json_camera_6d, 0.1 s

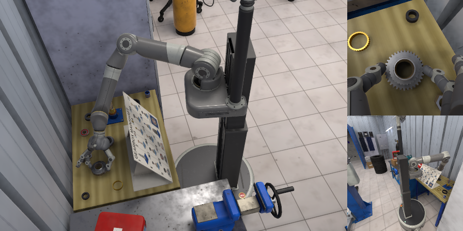R -400 270 1749, -8 96 27, -97 -13 18, 78, tips 0 -53 176, 30 104 172, 0 48 178, -30 109 168. Base. Camera 1513, -6 -65 -76
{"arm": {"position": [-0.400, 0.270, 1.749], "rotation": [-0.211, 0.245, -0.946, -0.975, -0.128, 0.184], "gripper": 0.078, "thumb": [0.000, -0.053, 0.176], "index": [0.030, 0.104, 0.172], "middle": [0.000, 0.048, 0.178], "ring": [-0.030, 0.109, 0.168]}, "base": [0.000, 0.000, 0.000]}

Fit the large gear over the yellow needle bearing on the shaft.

{"arm": {"position": [-0.406, 0.227, 1.732], "rotation": [-0.260, 0.237, -0.936, -0.960, -0.173, 0.222], "gripper": 0.064, "thumb": [0.000, -0.023, 0.171], "index": [0.030, 0.096, 0.176], "middle": [0.000, 0.004, 0.166], "ring": [-0.030, 0.101, 0.173]}, "base": [0.000, 0.000, 0.000]}
